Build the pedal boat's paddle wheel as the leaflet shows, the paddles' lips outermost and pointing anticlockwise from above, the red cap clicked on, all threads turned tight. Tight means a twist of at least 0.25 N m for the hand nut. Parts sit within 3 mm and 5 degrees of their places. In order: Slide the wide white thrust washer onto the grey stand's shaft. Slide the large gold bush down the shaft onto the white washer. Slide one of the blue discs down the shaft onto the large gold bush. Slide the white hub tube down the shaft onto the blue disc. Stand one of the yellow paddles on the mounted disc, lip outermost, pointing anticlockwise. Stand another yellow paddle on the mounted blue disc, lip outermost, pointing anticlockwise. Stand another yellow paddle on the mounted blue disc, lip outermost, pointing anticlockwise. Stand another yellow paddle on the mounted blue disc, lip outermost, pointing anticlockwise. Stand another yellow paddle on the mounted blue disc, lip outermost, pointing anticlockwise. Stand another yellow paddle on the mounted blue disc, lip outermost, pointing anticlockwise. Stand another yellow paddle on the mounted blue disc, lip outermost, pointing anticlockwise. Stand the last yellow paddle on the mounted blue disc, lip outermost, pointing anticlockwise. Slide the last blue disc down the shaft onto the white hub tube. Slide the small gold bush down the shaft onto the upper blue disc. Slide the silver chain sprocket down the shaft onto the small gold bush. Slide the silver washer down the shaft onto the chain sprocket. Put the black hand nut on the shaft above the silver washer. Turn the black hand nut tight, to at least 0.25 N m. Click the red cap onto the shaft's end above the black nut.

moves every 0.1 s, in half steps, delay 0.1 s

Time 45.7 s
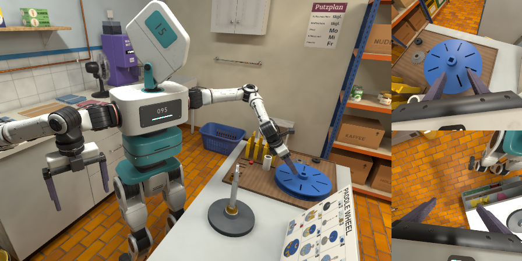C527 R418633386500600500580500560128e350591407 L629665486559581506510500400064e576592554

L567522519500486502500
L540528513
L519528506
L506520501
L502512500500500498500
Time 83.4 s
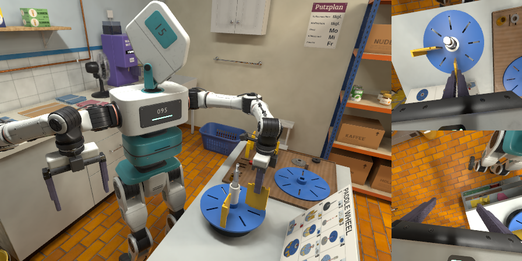C527 R418633386500600500580500560128e350591407 L564650421500600500547500588005e567588496

L500526500
L500520500
L500514500
L500510500
hold
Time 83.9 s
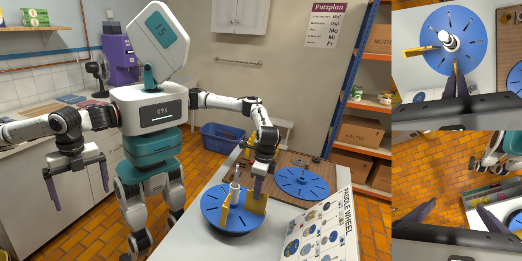C527 R418633386500600500580500560128e350591407 L564657421500600500546500589005e567592496

hold
L500502500500500500518
hold
hold
hold
hold
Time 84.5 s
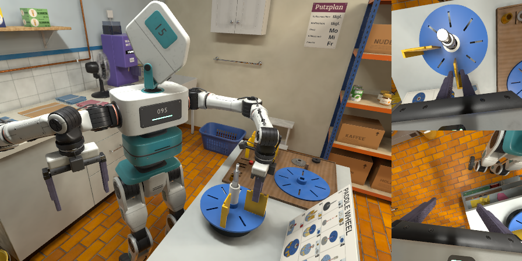C527 R418633386500600500580500560128e350591407 L564657421500600500546500589023e567592496

hold
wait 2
L500472500
L500444502
L503432510500504500500
L511436525500508500500e507464521
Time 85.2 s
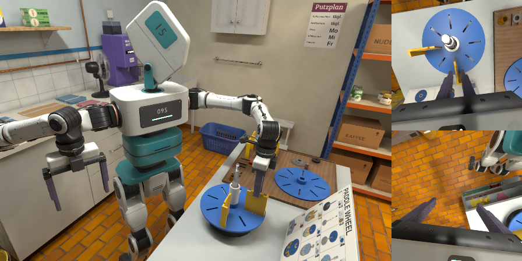C527 R418633386500600500580500560128e350591407 L565650421500600500546500589023e567589496

L525452553500520500500
L537470582500532500500
L546480603500538502500
L551484610502542502503
L551492614502544500500
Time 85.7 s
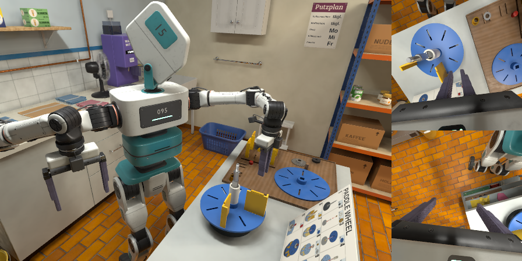C527 R418633386500600500580500560128e351591407 L574639441500600499567501574023e573585513

L551502614502544500500e516508609
L551510614502544502500
L551512614502544502500
L553514614502542500500
L553514614502542500500
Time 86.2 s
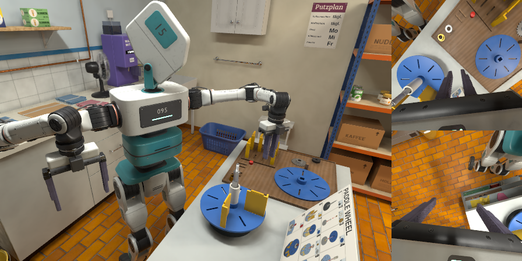C527 R418633386500600500580500560128e350591407 L588641472500600499592501540026e577588543

L551512614502544500500
L551510614502544500500
L553510614500544500500
L553510612500544500500
L553514612502544498500
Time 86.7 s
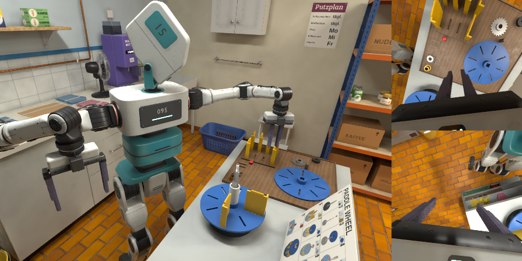C527 R418633386500600500580500560128e350591407 L602644504499600499600501500026e571593568

L553520612502544498500
L551526610502544500500
L550530604502542500500
L539538584502532498500
L528544559500522498500e483508520
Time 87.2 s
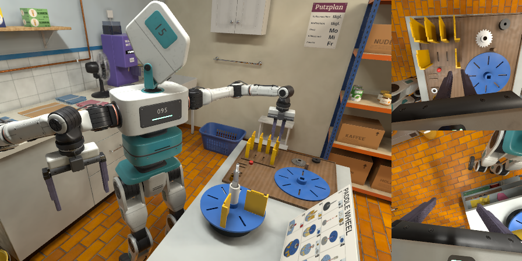C527 R418633386500600500580500560128e350591407 L616650533499600500592501462026e562596582

L514540532500512500500e491508511
L506530511e497504504
L502520500e498500502
L500512500e498500502
L500506500e498500500
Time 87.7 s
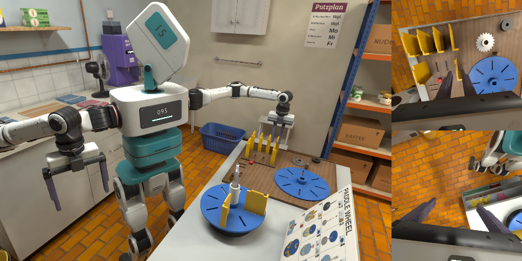C527 R418633386500600500580500560128e351592407 L619659539499600500589500455026e560597585

Le500500500
hold
hold
L500518500
L498536500
L498542500
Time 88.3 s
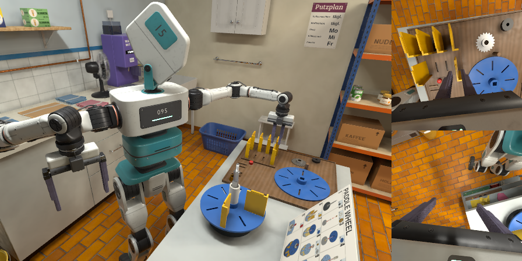C527 R418633386500600500580500560128e351592407 L619661539500600500589500455026e560597585

L498540500
L500532500500502498500
L500524502500502498474
L500514502
L500508500
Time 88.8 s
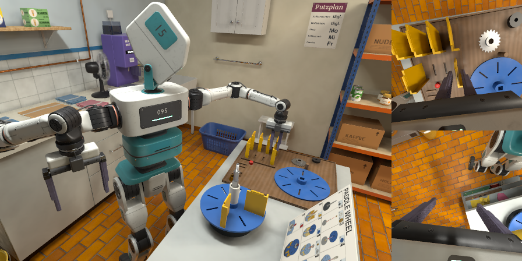C527 R418633386500600500580500560128e351592407 L619671539500600500589500454026e560597586

L500504500
hold
hold
hold
hold
L498476498
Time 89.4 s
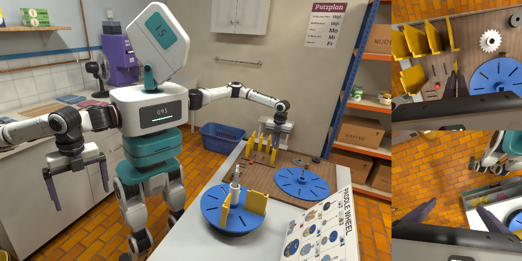C527 R418633386500600500580500560128e351592407 L618672539500600500589500454005e560597586

L491450491500502500500
L470440470500514500500
L449444446500526502500
L434452430500536502500
L423458419500540502500
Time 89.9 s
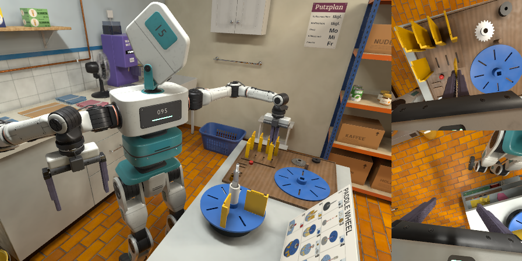C527 R418633386500600500580500560128e351592407 L611659531500600500582500443005e559597586

L416464416500540500500
L416470414500542500500
L416476412500542502500
L416478412499540504500
L416480412498540502500
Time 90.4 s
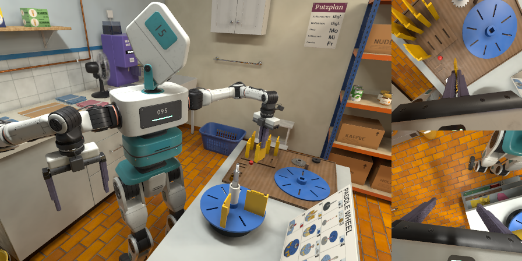C527 R418633386500600500580500560128e351592407 L588650508501600500554500416005e564596580

L416480412498542502500e535492431
L416478412500542502500e536488419
L416478412500540502500e535486411
L416478414498540500500e528484406
L416476414498540500500
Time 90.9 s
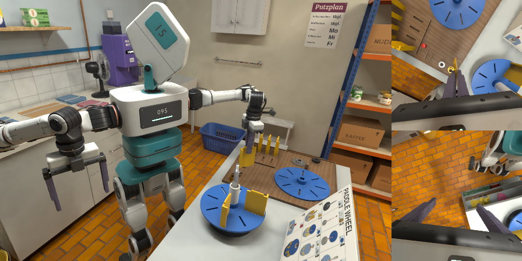C527 R418633386500600500580500560128e351592407 L565645484500600500518500402005e574594559

L416476412498540502500
L418476412498542502500
L416480412498542500500
L416484412498540500500e485478383
L418492414498540500500e475480388
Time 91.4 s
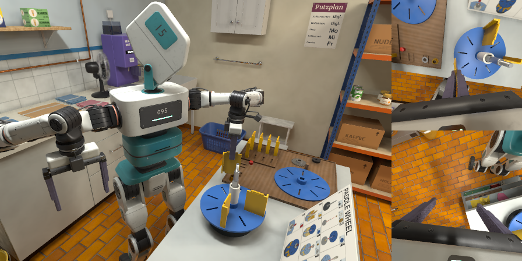C527 R418633386500600500580500560128e351592407 L542639460500600500479500402005e577590528

L421502418498538500500e468488395
L437520434498528502500
L456532453498518502500
L477534475
L492528489
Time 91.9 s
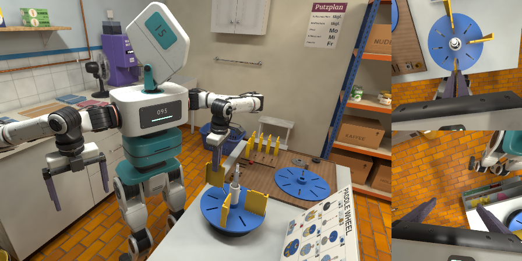C527 R418633386500600500580500560128e351592407 L525643443499600500454500411005e570588503

L498518498
L500512500
hold
hold
hold
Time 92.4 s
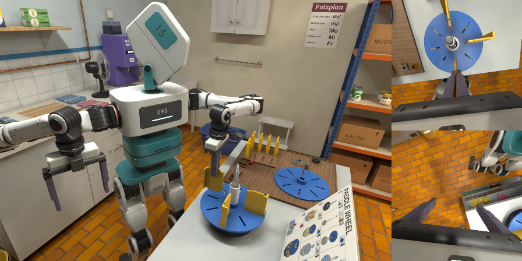C527 R418633386500600500580500560128e351592407 L524646442499600500454499411005e570591502

L502518500
L502536498
L502540498
L500534498
L500526500
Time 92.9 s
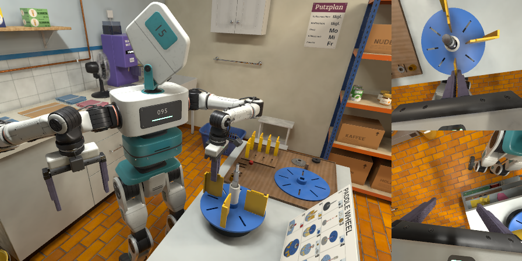C527 R418633386500600500580500560128e351592407 L525653442499600500454499411005e570594502

L500520500
L500514500
L500510500
hold
hold
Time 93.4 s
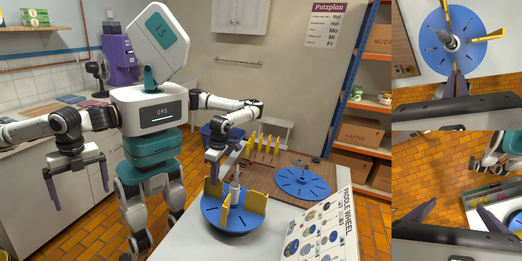C527 R418633386500600500580500560128e351592407 L525657442499600500454499411005e570597502

hold
L500502500500500500518
hold
hold
hold
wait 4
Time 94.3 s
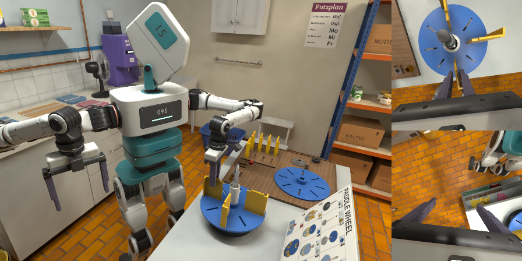C527 R418633386500600500580500560128e351592407 L525658442499600500454499411023e570597502

L500474500
L502446502
L505430509500490500500e501458508
L511428523502474500500
L524438545500442500500
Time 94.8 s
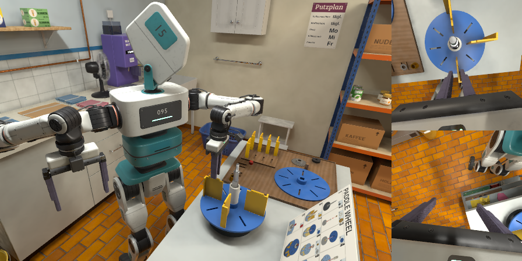C527 R418633386500600500580500560128e351592407 L526646443499600499459499409023e570592503

L537452568500412500500
L545466585500398502500
L546474589502394502503e521482598
L546486591502392500500
L548494592502392500500
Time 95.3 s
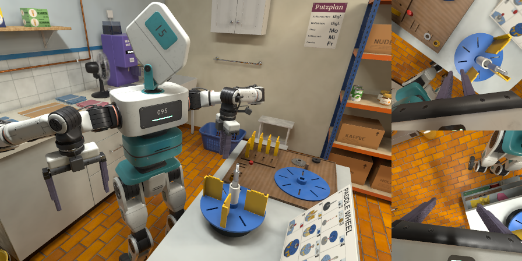C527 R418632386500600500580500560128e351592407 L536635463500600498542499409023e576585523

L549502594502392502500
L549504594502392502500
L549506592502392502500
L548508592502394500500
L548508592504394499500
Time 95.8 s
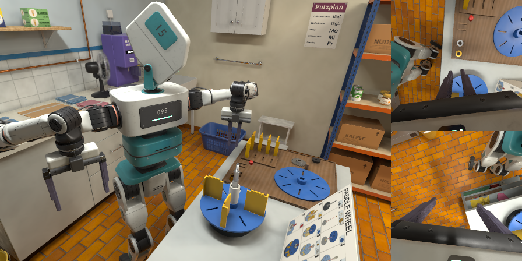C527 R418633386500600500580500560128e351592407 L549636488500600498599500489026e575589554

L549508592502392502500
L549508592502392502500
L549510592502394500500
L548508590502394500500e440528579
L548510590502392500500e438530567
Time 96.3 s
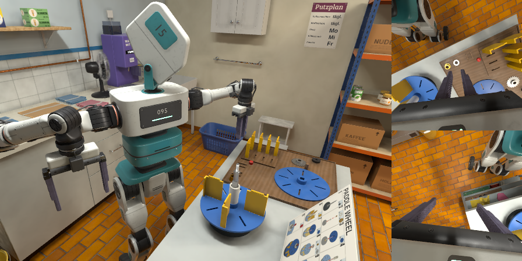C527 R418633386500600500580500560128e351592407 L563638514500600499562501578026e562596583

L548514590502392500500e436518563
L548518590502394500500e428490564
Re500498502 L546522591502394502500e421460559
L548526588502394500500e424446548
L547534585502394498500
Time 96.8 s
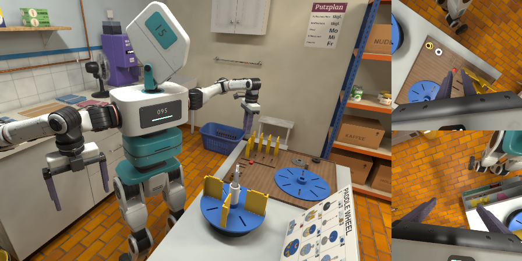C527 R418633386500600500580500560128e351591407 L575643539499600500465500594026e543596601

L543542579502398498500
L533550564500420498500
L524552545500446498500
L513542522500474500500
L505530507500492500500e500508500
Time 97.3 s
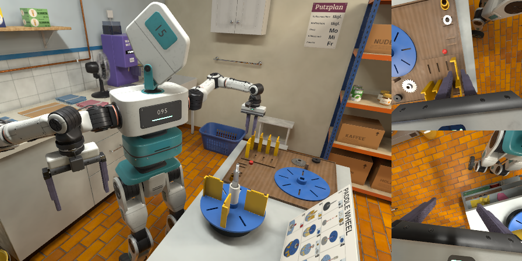C527 R418633386500600500580500560128e351591407 L585655556500600500411500546026e530590607

L500520500
L500512500
L500506500
hold
hold
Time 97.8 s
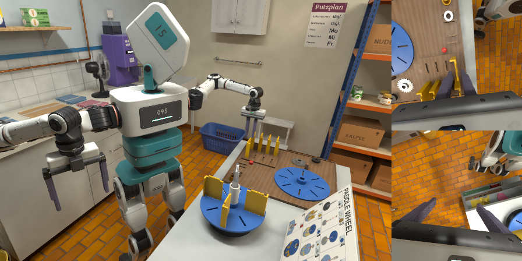C527 R418633386500600500580500560128e351592407 L585659556500600500411500545026e530591607

hold
L500518498
L500536498
L500542500500502500500
L500540498
L502532498
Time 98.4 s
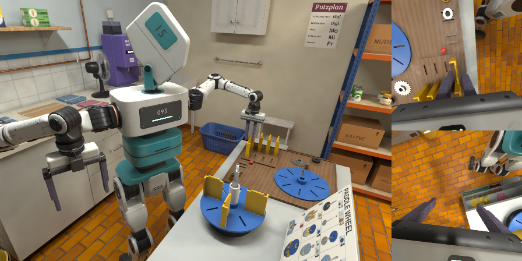C527 R418633386500600500580500560128e351592407 L585666556499600500411500545026e531591607

L502522500500500498474
L500514500
L498510500
hold
hold
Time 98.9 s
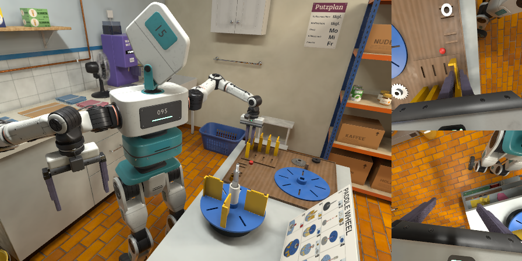C527 R418633386500600500580500560128e351592407 L585672556500600500411500546008e531591607

hold
hold
L499474496
L496448488500506500500e500504500
L487438459500536500500e517508492
L477440430500570500500e538508481
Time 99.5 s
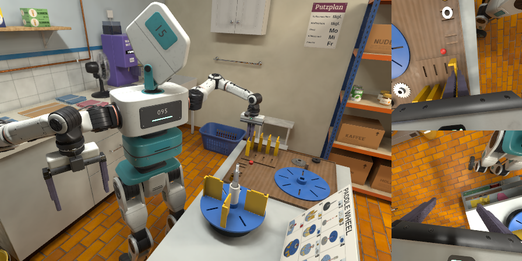C527 R418632386500600500580500560128e351591407 L585666555500600500412501547005e531591607

L468442409502590502500e553506475
L465444400500598502500e568510463
L464450394500600502500e580514449
L467458389498600500500e588514432
L467468385498600500500
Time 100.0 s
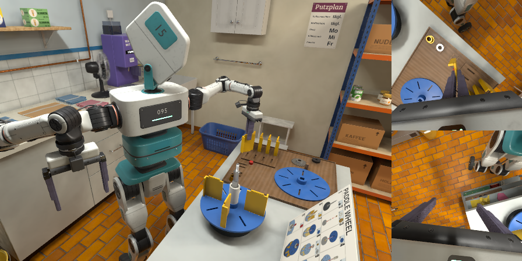C527 R418632386500600500580500560128e351591407 L577650530500600500474500597005e546593598

L468470383500600500500
L468474383500600502500
L470474381498600502500
L470474383498600500500
Re500500500 L468472383498602500500e547498369
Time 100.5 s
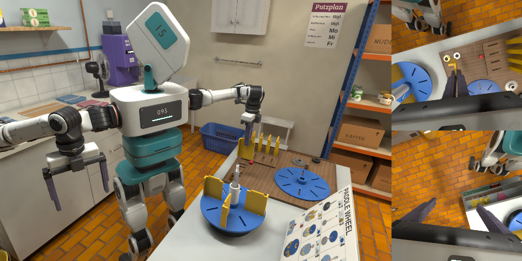C527 R418633386500600500580500560128e351591407 L568642499499600500564500577005e570597570

L468476381498602500500e533492367
L468484381498600500500e518472379
L468498383498598500500e505464386
L471508387498594498500e496470394
L478522408498574498500e493486418
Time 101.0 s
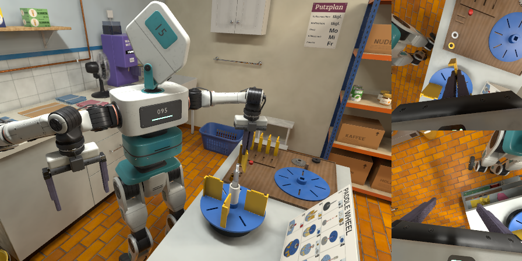C527 R418633386500600500580500560128e351592407 L559637467499600501600501492005e578592535

L485532433496548501500e493494444
L491536465496522501500e497508474
L498530486
L500520498
L500514502
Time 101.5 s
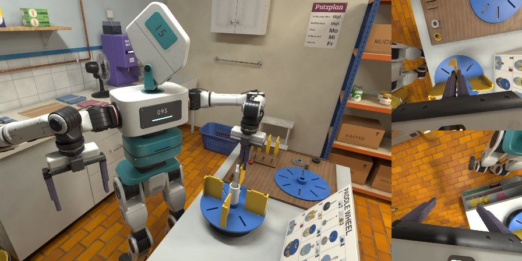C527 R418633386500600500580500560128e351591407 L555645451500600501589500453005e576592522

L500506502500500500500
hold
hold
L500518500
L498536502
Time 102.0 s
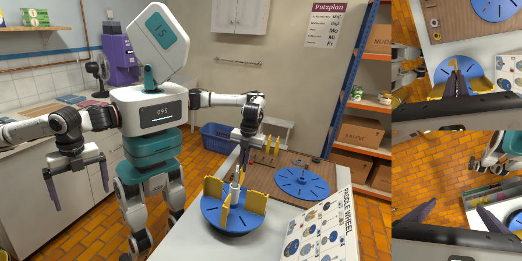C527 R418633386500600500580500560128e351592407 L555646451500600500589500454005e576592522

L498540502
L498534502
L498526502
L500518500
L500514500
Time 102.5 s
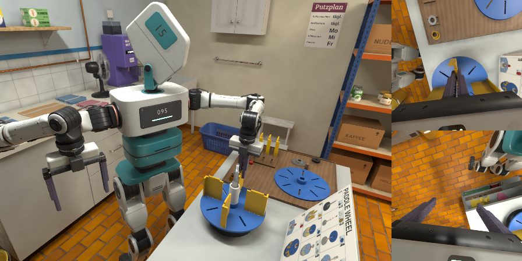C527 R418633386500600500580500560128e351592407 L555655452500600500589500454005e577596523

L500510500
hold
hold
L500502500500500500518
hold
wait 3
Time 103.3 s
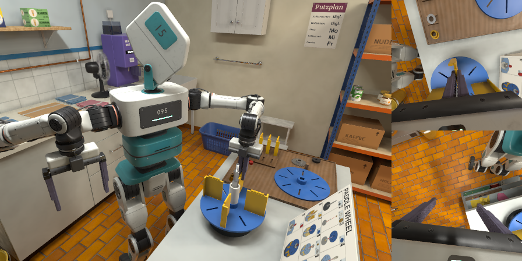C527 R418633386500600500580500560128e351592407 L555657452500600500589500454005e577597523

hold
hold
hold
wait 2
L500474500
L500446500
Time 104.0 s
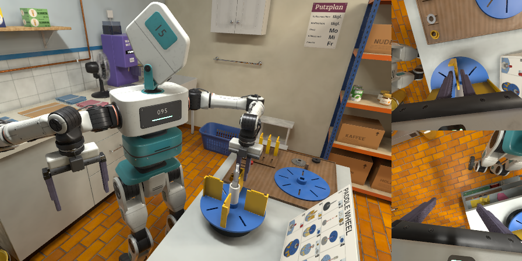C527 R418633386500600500580500560128e351592407 L555658452500600500589500454023e577597523

L503434506
L509440519
L524458543e503478540
L537476568
L550484590
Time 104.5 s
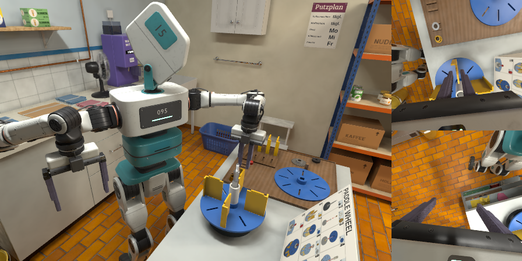C527 R418633386500600500580500560128e351592407 L557643456500600500589500454023e577592527

L556488602
L558492603
L556494606502498500503
L556500606
L558504605
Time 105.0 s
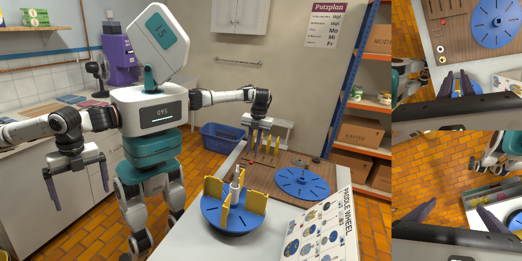C527 R418633386500600500580500560128e351592407 L572640483500600499589500454023e575594556

L558508605
L558512603
L558512603
L558512603
L558512605
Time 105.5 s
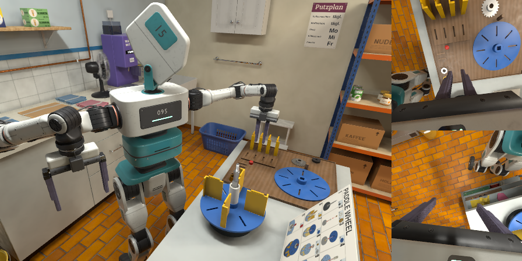C527 R418633386500600500580500560128e351592407 L588643512500600500589500455026e564596580

L558512605
Re500500498 L558510603e465506537
L558508603e471508528
L558510603e475504522
L558514603e482502516
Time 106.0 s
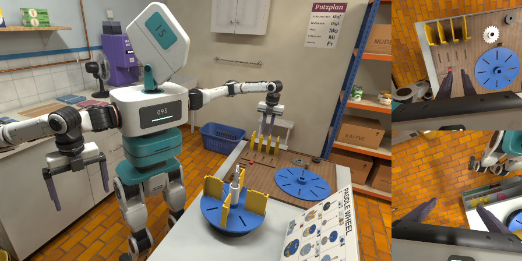C527 R418633386500600500580500560128e351592407 L604645540500600500589500455026e553598592

L558520601e485500512
L555528594e493500505
L542536571
L528542545
L515538522
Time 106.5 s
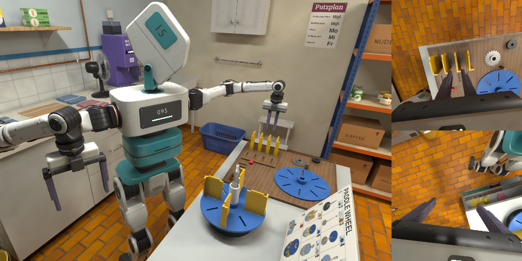C527 R418633386500600500580500560128e351592407 L618652566499600499589501455026e550598595

L507528507
L502518500
L500512498
hold
hold
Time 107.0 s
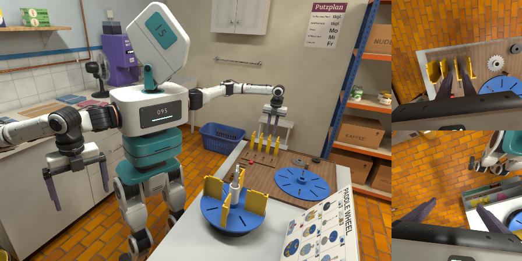C527 R418633386500600500580500560128e351592407 L620659569500600500589500454026e550598595

hold
L500518500
L500536500
L500544502
L500540502
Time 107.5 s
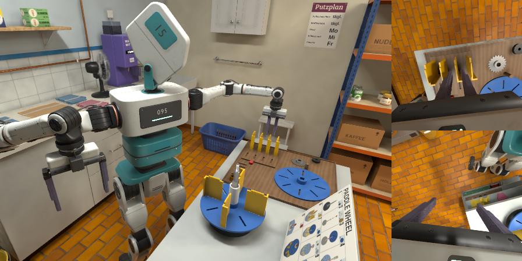C527 R418633386500600500580500560128e351592407 L620663569500600500589500455026e550598596

L500532500
L500524500500500500474
L500514500
L500508500
L500504500
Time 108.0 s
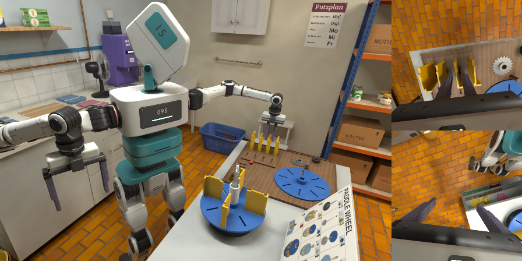C527 R418633386500600500580500560128e351592407 L620671569500600500589500455025e550598595

hold
hold
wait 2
L499476496
L494450487
L481442462e498504500
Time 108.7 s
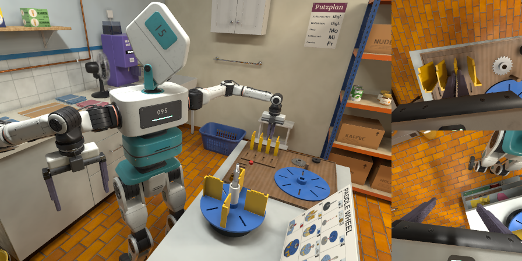C527 R418633386500600500580500560128e351592407 L620670569500600500589500455005e550598596

L467446434e500504500
L451454416e502504498
L437462407
L429466406498502502500
L425468405498506502500
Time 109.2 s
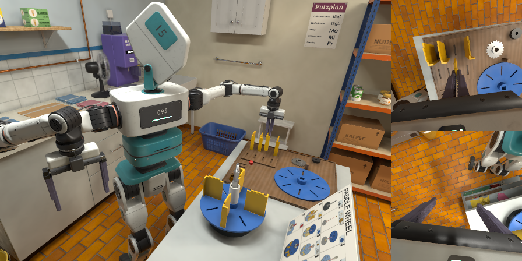C527 R418633386500600500580500560128e351592407 L609656551501600501589500455005e550598596

L423470405498510502500
L423472405498514502500
L421472406498516502500
L419472408500516502500
L417474408500516502500
